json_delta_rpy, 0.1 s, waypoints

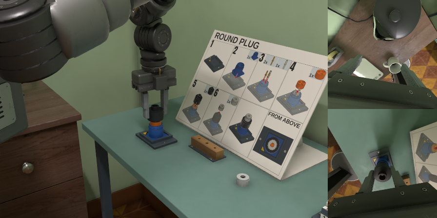R 544 -218 85, 0 0 -100, 80 -61 0, 44. L 435 412 277, 0 0 -100, 0 -100 0, 110. Base. Camera -327 -656 502, 83 39 -39, 42 -91 -2

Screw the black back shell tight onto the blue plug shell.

{"right": {"position": {"x": 0.3, "y": 0.1, "z": -5.8}, "rotation": {"roll": -0.1, "pitch": 0.1, "yaw": -0.8}, "grip": 0.31}, "left": {"position": {"x": -0.1, "y": -0.3, "z": 0.1}}, "base": {"forward": -0.1, "left": 0.0, "turn_left": 0.0}}
